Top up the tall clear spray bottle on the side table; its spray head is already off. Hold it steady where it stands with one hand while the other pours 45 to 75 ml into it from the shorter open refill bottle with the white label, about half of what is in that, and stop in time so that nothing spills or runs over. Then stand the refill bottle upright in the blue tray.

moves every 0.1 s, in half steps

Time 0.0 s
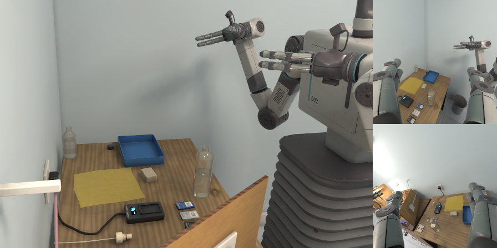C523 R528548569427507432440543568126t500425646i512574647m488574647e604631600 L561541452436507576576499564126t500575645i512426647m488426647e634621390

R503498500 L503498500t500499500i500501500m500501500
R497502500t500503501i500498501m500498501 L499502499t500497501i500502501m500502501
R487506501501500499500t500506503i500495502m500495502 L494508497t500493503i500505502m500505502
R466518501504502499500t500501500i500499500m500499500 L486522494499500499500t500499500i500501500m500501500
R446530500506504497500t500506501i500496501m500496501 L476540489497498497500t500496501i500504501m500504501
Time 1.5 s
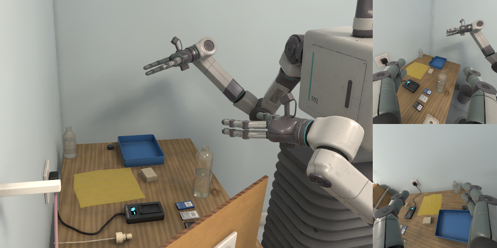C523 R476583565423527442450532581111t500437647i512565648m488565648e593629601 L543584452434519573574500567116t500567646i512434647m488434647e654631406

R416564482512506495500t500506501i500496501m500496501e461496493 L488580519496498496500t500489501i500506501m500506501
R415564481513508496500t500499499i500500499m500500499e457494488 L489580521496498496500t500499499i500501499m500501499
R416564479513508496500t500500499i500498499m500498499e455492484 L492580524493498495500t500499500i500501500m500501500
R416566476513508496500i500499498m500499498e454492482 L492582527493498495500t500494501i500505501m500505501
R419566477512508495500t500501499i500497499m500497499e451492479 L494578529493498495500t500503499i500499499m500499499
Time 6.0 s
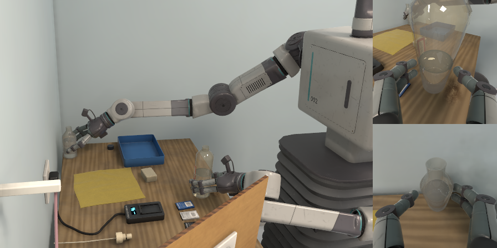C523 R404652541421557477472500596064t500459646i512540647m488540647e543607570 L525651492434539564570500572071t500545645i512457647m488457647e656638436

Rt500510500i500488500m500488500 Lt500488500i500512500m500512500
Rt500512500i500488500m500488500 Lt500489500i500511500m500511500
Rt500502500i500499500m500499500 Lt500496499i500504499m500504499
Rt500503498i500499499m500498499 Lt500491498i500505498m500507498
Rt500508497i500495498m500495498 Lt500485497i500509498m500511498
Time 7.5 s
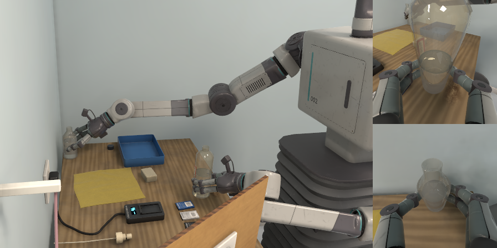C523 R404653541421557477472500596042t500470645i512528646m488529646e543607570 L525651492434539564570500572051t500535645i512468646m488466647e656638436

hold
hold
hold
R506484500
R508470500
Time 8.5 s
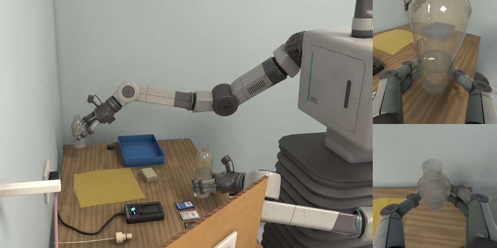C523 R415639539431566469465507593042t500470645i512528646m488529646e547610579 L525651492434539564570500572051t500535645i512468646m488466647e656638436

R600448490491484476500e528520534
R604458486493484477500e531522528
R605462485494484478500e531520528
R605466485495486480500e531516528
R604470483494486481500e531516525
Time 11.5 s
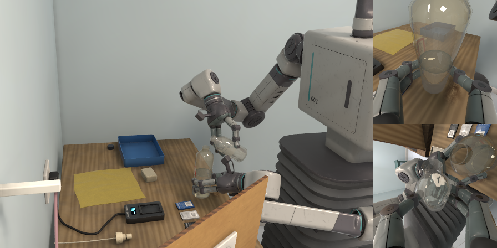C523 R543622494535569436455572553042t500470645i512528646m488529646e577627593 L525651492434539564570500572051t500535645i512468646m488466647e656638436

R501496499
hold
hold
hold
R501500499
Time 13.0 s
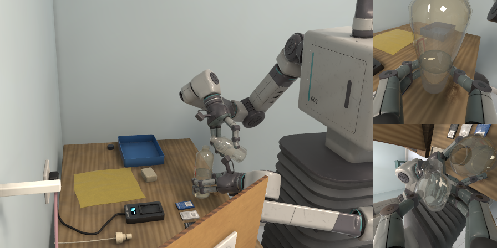C523 R543622494535568436455572553042t500470645i512528646m488529646e577627593 L525651492434539564570500572051t500535645i512468646m488466647e656638436

R500498503502498493500
R498500504505496485500e476490500
R500502503505496479500e470484506
R501502501502498476500
R503500500501500477500e487492498
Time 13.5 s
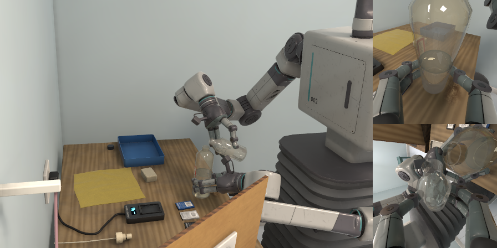C523 R543623495546565439464576554042t500470645i512528646m488529646e573625593 L525651492434539564570500572051t500535645i512468646m488466647e656638436

R503494500502500482500
R503490500504500483500e481488503
R503490500502500485500e481490503
R501492499501500486500e487492501
R503492500501500489500e493498495
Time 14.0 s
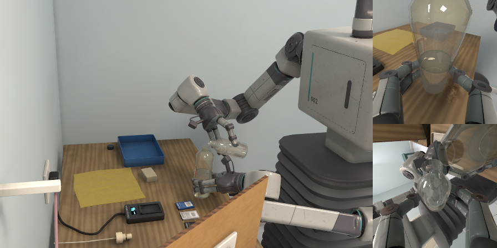C523 R543622495555558440476580555042t500470645i512528646m488529646e569623594 L525651492434539564570500572051t500535645i512468646m488466647e656638436

R503492500502500490500
R503492500500500492500
R501492499499500493500
R501494499500500494500e490492504
Re485486511
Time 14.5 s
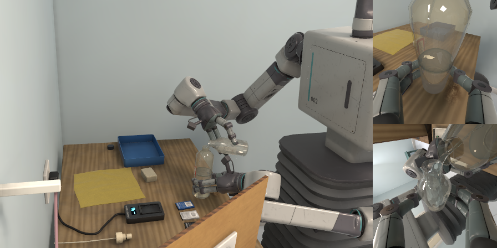C523 R543620495559554440482581556042t500470645i512528646m488529646e568623593 L525651492434539564570500572051t500535645i512468646m488466647e656638436

hold
R503496500501500499500e493492507
R503496500500500497500
hold
R501496499
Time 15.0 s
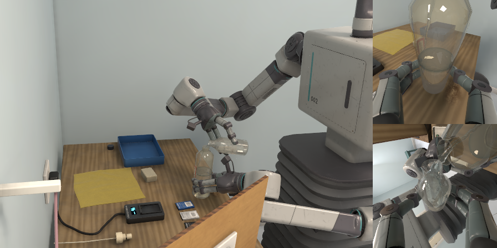C523 R543620495560553441484581556042t500470645i512528646m488529646e567621595 L525651492434539564570500572051t500535645i512468646m488466647e656638436

R501494499500500497500
hold
hold
hold
R503496500501500499500
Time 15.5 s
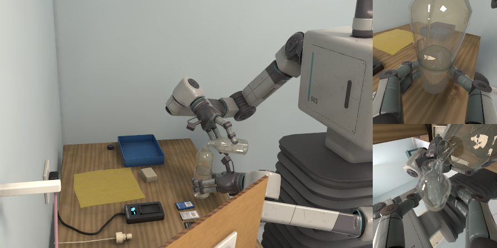C523 R543620495561552441485581556042t500470645i512528646m488529646e567621595 L525651492434539564570500572051t500535645i512468646m488466647e656638436

R501496499500500497500
R501496499
hold
R503496500501500499500
R503496500500500497500
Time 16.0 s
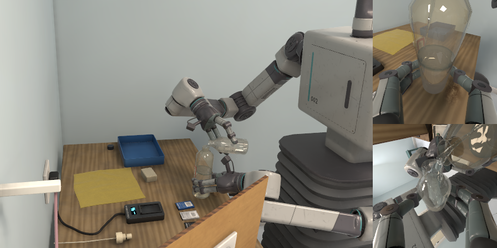C523 R543620495562551441486582556042t500470645i512528646m488529646e567621594 L525651492434539564570500572051t500535645i512468646m488466647e656638436

R501496499500500497500
R501496499
hold
R503496500501500499500
R503494500500500497500
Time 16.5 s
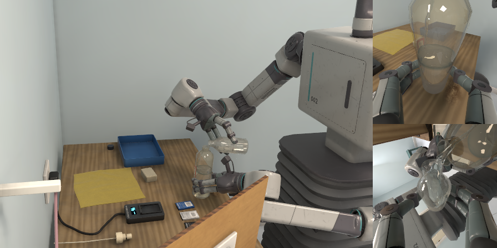C523 R543619495563550441488582557042t500470645i512528646m488529646e566621594 L525651492434539564570500572051t500535645i512468646m488466647e656638436

hold
hold
R503496500501500499500
hold
R501496499500500497500
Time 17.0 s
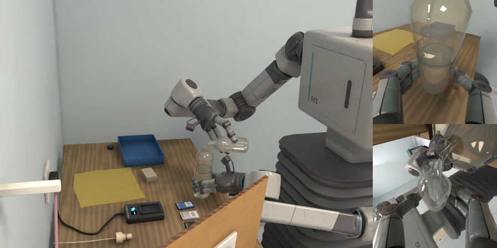C523 R543619495564550441489582557042t500470645i512528646m488529646e566621594 L525651492434539564570500572051t500535645i512468646m488466647e656638436

hold
hold
R503496500501500499500
R503496500500500497500
R501496499
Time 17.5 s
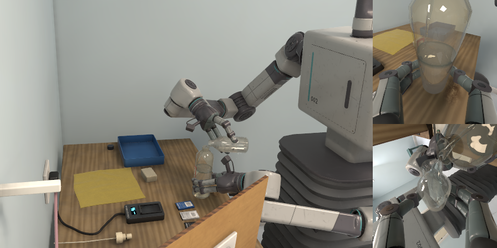C523 R543619495565548441491582557042t500470645i512528646m488529646e566621594 L525651492434539564570500572051t500535645i512468646m488466647e656638436

R501496499
R500494500501500499500
hold
hold
hold
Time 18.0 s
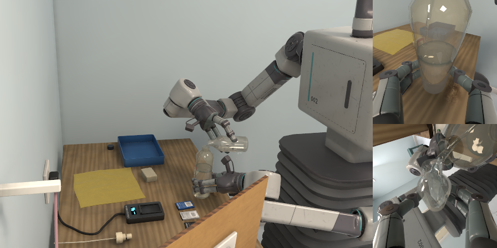C523 R543618495565548441492582557042t500470645i512528646m488529646e566621593 L525651492434539564570500572051t500535645i512468646m488466647e656638436

hold
hold
hold
R503496500499500496500
R501494499499500493500
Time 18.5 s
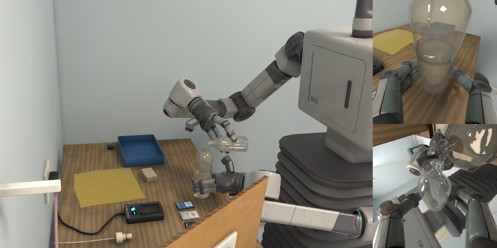C523 R543618495566547441492582557042t500470645i512528646m488529646e566621593 L525651492434539564570500572051t500535645i512468646m488466647e656638436

R501494499500500494500
hold
R503496500501500499500
hold
R503496500500500497500
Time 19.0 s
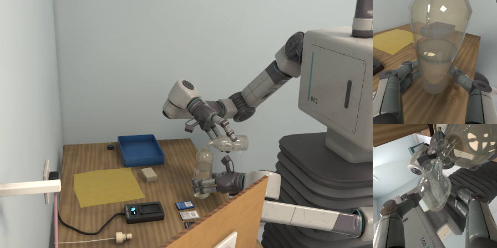C523 R543618495567545441495582557042t500470645i512528646m488529646e566621593 L525651492434539564570500572051t500535645i512468646m488466647e656638436

hold
R501496499
hold
R503500500500500503500
R504502499500500508500
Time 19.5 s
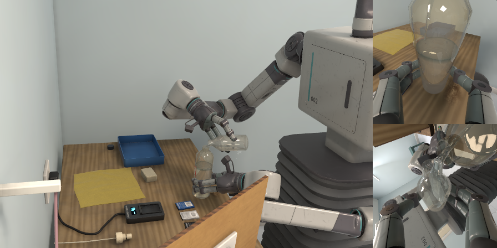C523 R543618495568545441495582557042t500470645i512528646m488529646e566621592 L525651492434539564570500572051t500535645i512468646m488466647e656638436

R504506499499500517500
R504508499498500524500
R504512502497500527500
R504512502497500530500
R503512500497500532500
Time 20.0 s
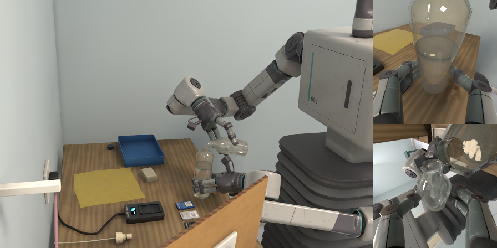C523 R543621495558556440479580556042t500470645i512528646m488529646e567620596 L525651492434539564570500572051t500535645i512468646m488466647e656638436

R501510499496500534500
R501504499497500532500
R500496500497500530500
R500492500498500524500
R500492500498500518500e504500504
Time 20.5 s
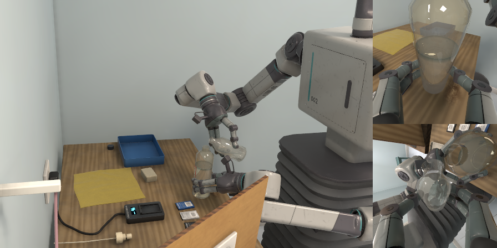C523 R543622495541568439458574553042t500470645i512528646m488529646e568619602 L525651492434539564570500572051t500535645i512468646m488466647e656638436

hold
hold
hold
hold
hold
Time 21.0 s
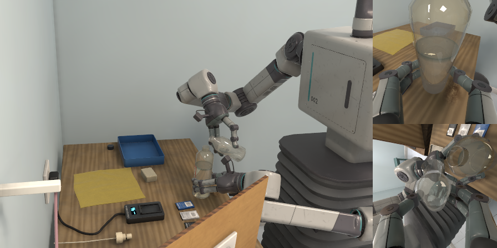C523 R542622495538569438455572553042t500470645i512528646m488529646e569619602 L525651492434539564570500572051t500535645i512468646m488466647e656638436

hold
R501494510500500506500 Lt500485497m500512498
R495492524501502510500 Lt500492498i500505499m500507499
R484490547501504516500 Lt500502500i500495500m500497500
R469490567502504520500 Lt500502500i500496500m500498500
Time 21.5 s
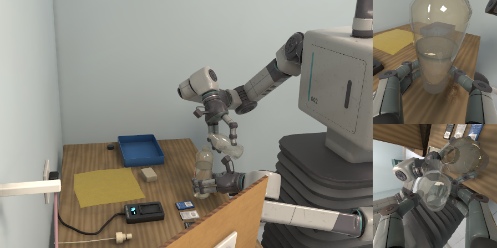C523 R540621499533571438452569554042t500470645i512528646m488529646e570617607 L525651491434539564570500572053t500536645i512467646m488465647e656638436

R451488580500506524500 Lt500508500i500490500m500492500
R435488583500506527500e523466558 Lt500504500i500496500m500496500
R426490582500506527500e519468548 Lt500507500i500493500m500493500
R421492577502506526500e514472539 Lt500502500i500498500m500498500
R417494573502506526500e509476530 L504496496t500506500i500493500m500493500
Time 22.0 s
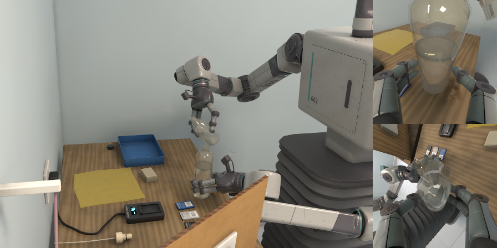C523 R523620520513576437440557557042t500470645i512528646m488529646e575608621 L525651492434539564570500572068t500543646i512458646m488458647e656638436

R413496568503506527500 L507492493t500502500i500497500m500498500
R411500565503506527500 L515490487t500505500i500494500m500494500
R411502563500506527500 L521486481t500502500i500498500m500498500
R409506561502506528500 L525482477t500505500i500496500m500496500e523494493
R408512560501506531500 L528480474t500503500i500498500
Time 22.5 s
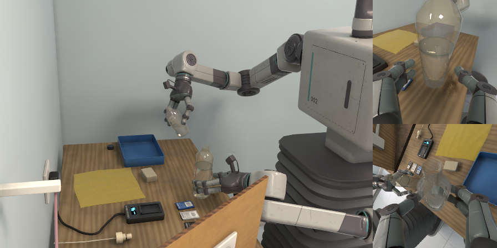C523 R499621537491577437431541560042t500470645i512528646m488529646e577604625 L529649488434539564570500572078t500548646i512453646m488453647e659638434

R408518557503508533500 L528480474t500504500i500496500m500496500
R410526553501508534500e506516492 L528480474t500501500i500498500m500498500
R416534547501508537500e512526486 L527476473t500503500i500497500m500497500
R423544540501510540500 L527476473t500502500
R440548533503510538500 L527474476t500503500i500496500m500497500
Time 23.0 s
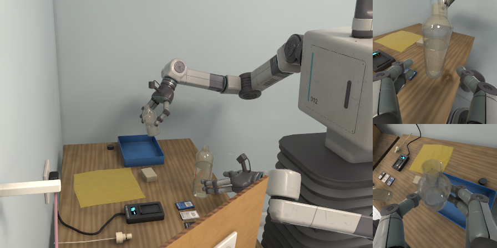C523 R475629550464571439426519565042t500470645i512528646m488529646e579608624 L535644482434539564570500572087t500553646i512449647m488449647e666636430

R456552524503508536500 L527474476i500498500
R472552514501508531500 L524474478t500503500i500497500m500497500
R483550508500506527500 L521476481t500502500e516492494
R491552502499504517500 L516478485t500503500i500497500m500497500e511494498
R496552501 L513482488
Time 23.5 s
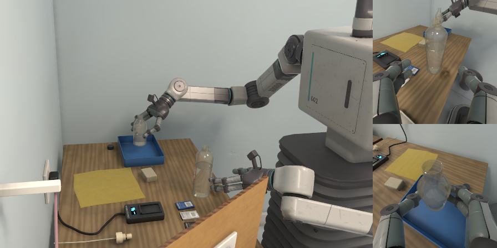C523 R466642555445560442428500569042t500470645i512528646m488529646e587615619 L541638477434539564570500572093t500556646i512445647m488445647e671634427

R500546500 L509488492t500503500i500497500m500497500
R500536500 L506490495
R501522499
R503512497 L503496497
R503502497
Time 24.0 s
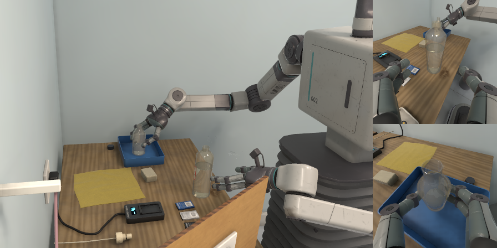C523 R466651555445560442428500569042t500470645i512528646m488529646e588618616 L542637476434539564570500572099t500559646i512443647m488443647e672633426

hold
hold
Rt500511497i500492498m500491498
Rt500504500i500497500m500497500
Rt500499500i500501500m500501500
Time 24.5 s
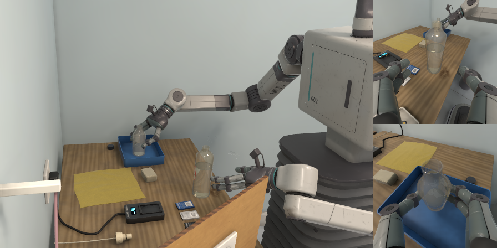C523 R466652555445560442428500569042t500470645i512529646m488529646e588618616 L542637476434539564570500572099t500559646i512443647m488443647e671633426

Rt500499500i500501500m500501500
Rt500499500i500502500m500502500
Rt500498500i500502500m500502500
Rt500494500i500506500m500506500
Rt500492500i500508500m500508500
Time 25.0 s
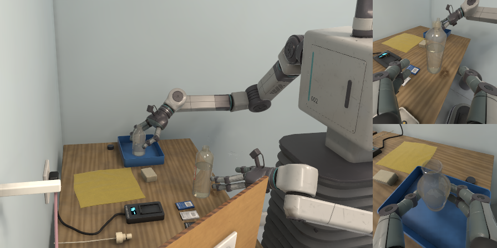C523 R466652555445560442428500569049t500466645i512532646m488533646e588618616 L542637476434539564570500572099t500559646i512443647m488443647e671633426

Ri500507500
Ri500505500
hold
Rt500499500m500501500
R503496500t500497500i500503500m500503500
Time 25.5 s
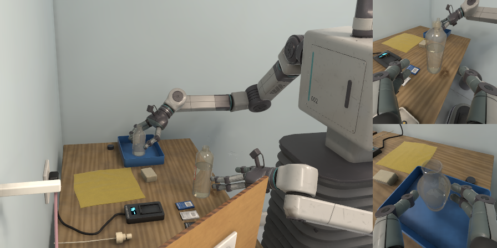C523 R466652555445560442428500569062t500460645i512539646m488539646e588618616 L542637476434539564570500572099t500559646i512443647m488443647e671633426

R508490506t500497500e506502500
R515480513
R527464524t500496500i500504500m500504500
R537448534t500498500i500503500m500503500
R544436539t500495500i500506500m500506500
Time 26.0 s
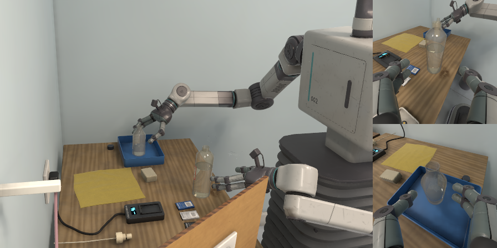C523 R471646560444560442428500569071t500455645i512544646m488543646e593616621 L542637476434539564570500572099t500559646i512443647m488443647e671633426

R539430537t500498500i500502500m500502500
R531434528t500494500i500506500m500506500e523478528
R522446518t500498500i500502500m500502500e513484518
R512460510t500494500i500506500m500506500e507490510
R508472506
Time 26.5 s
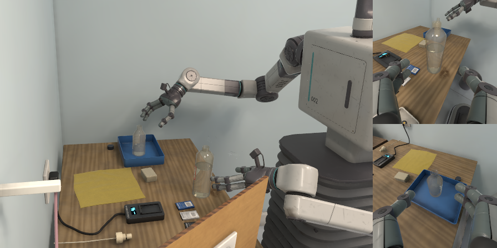C523 R477632567444560442428500569082t500450645i512549646m488549647e599610628 L542636476434539564570500572099t500559646i512443647m488443647e671633426

Rt500496500m500504500
hold
hold
hold
hold
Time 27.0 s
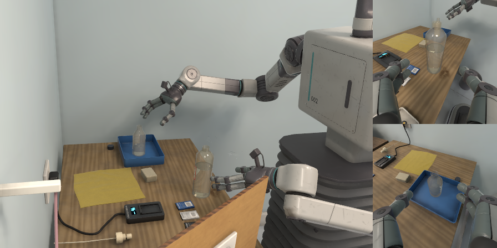C523 R478631567445560442428500569089t500446645i512552646m488552647e599610628 L542637476434539564570500572099t500559646i512443647m488443647e671633426

R503496500
hold
hold
hold
hold
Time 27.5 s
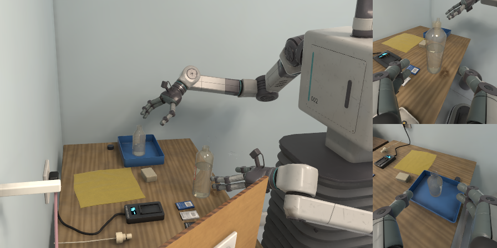C523 R478631567445560442428500569089t500446645i512552646m488553647e599610628 L542637476434539564570500572099t500559646i512443647m488443647e671633426

hold
hold
hold
hold
hold
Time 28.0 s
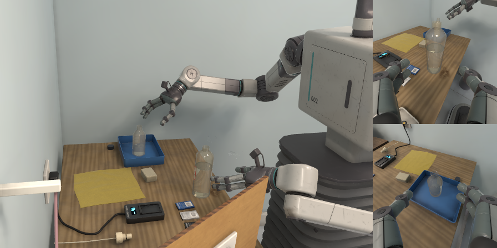C523 R478631567445560442428500569089t500446645i512552646m488553647e599610628 L542637476434539564570500572099t500559646i512443647m488443647e671633426

done
